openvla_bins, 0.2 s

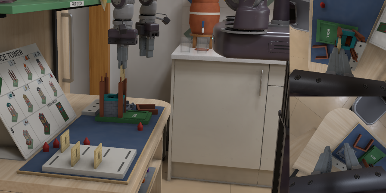R 6 -172 1728, -3 97 25, 63 21 -75, 32. L -77 -109 1489, -2 97 25, -99 -6 13, 3. Base. Camera 467, 2 -97 -25

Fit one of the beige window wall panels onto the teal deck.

128 128 128 128 128 128 87 128 130 129 128 128 128 0 128 128 128
